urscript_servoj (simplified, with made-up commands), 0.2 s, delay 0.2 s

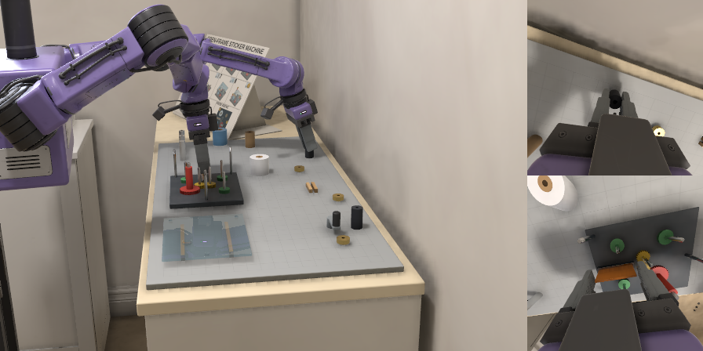R joints 123 10 61 104 -46 -75 107, 432 18 68, 10 -2 -100, -10 -99 1, 78. L joints 103 6 42 38 -33 -69 45, 738 166 48, 31 2 -95, 5 -100 0, 22. Torso joints 671. Base. Camera 230 -1585 574, 20 93 -32, 98 -22 -2
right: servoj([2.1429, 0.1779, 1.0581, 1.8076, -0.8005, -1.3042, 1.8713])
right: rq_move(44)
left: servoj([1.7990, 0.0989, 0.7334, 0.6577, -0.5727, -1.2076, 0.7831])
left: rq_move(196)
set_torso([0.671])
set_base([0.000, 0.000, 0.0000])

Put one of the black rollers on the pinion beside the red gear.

right: servoj([2.2086, 0.3262, 1.0862, 1.7743, -0.6842, -1.4608, 1.7866])
right: rq_move(52)
left: servoj([1.8377, 0.1044, 0.7314, 0.6953, -0.5670, -1.2232, 0.8155])
left: rq_move(221)
